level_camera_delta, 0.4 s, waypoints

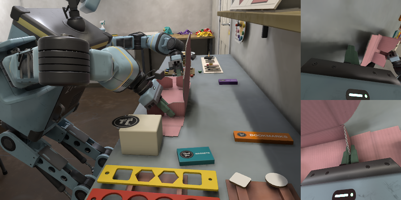R 50 329 723, 66 75 -4, -22 15 -96, 3. L 125 326 1084, 2 77 -64, -19 -63 -76, 0. Base. Camera 349, -2 36 93, 100 7 0

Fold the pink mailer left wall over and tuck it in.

R501503499502500498498 L489501450498500501500 B500500500
